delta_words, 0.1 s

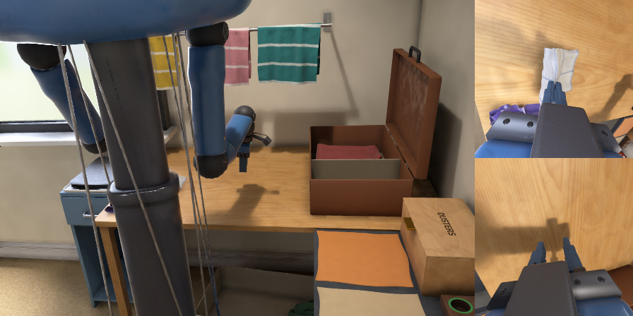R -25 634 1453, -8 96 25, 10 -24 97, 37. L -381 664 1582, 31 95 0, 94 -31 -17, 3. Base. Camera 1516, -3 38 92, 100 8 0

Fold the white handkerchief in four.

R right 0 L left 13 down 11 away 2 tipnear 1 tipright 2 close 1 B500500500
